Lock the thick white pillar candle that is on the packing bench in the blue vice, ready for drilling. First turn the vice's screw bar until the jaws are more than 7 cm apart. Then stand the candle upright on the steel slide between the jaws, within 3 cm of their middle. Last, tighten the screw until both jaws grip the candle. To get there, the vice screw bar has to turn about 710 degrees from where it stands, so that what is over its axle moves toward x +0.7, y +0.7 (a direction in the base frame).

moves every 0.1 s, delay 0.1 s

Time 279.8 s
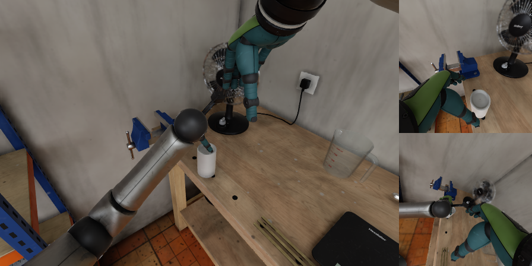C536 R513537332500600500483500598096t515488623i521606624m504606625r487607622l472604602e596518288 L494601382537587533566500425096t515511623i521396625m504396625r488395622l472397603e436611307

hold
hold
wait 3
L503508503500501500500t500494501i500505501m500505500r500505500l500502501
L507517506e496500500
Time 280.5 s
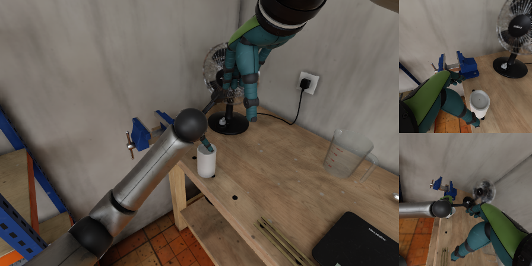C536 R513537332500600500483500598096t515488623i521606624m504606625r487607622l472604602e596518288 L494601382538586533566500425096t515511623i521396625m504396625r488395622l472397603e436611307

L511524509i500504500m500505500r500505500e495497502
L512527511t501491502i500504501m500501500l500503501
L512527509t501501500i500500499m500501500l500498499
L510524508t500497501i500503500m500502500l500501501
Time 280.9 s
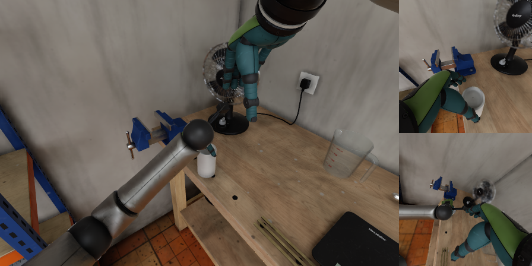C536 R513537332500600500483500598096t515488623i521606624m504606625r487607622l472604602e596518288 L499612386538587532565500424085t515501626i521403626m504401625r488401622l472400604e435611307

L507518507t500487502i500508501m500506500l500501501
L506512505t499500500i500501500m500501500l500501500
L503506502t500505498i500496499m500499500l500502501
Lt500510497i500494499
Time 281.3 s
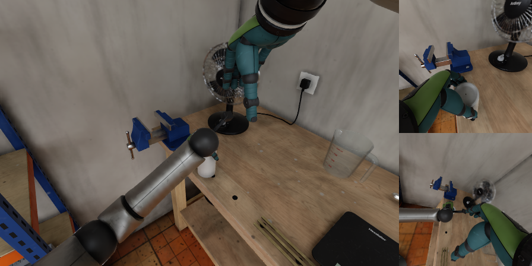C536 R513537332500600500483500598096t515488623i521606624m504606625r487607622l472604602e596518288 L502619389538587533565500424077t515498626i521407626m504404625r488401622l472401605e438613305

hold
Lt500502499
Lt500497500i500503500m500503500r500503500l500503501
L500500500t500493500i500505500m500505500r500505500l500505502
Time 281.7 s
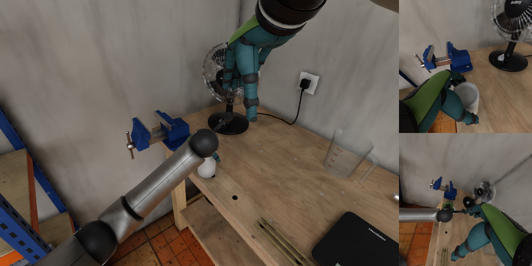C536 R513537332500600500483500598096t515488623i521606624m504606625r487607622l472604602e596518288 L502620389538586533565500424088t515505624i521402625m504402625r488401622l472403606e438613305

Lt500493500m500505500r500505500l500505502
Lt500494500i500504500m500505500r500505500l500506501
Lt500494500i500505500m500505500r500505500l500505501
Lt500494500m500505500r500505500l500503500
